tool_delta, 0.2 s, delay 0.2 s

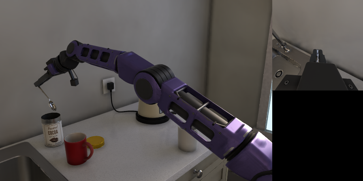R -398 237 924, -78 54 31, 39 2 92, 8. Camera 503, -1 29 96, 100 2 0

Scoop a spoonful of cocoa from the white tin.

R497502506500506500492
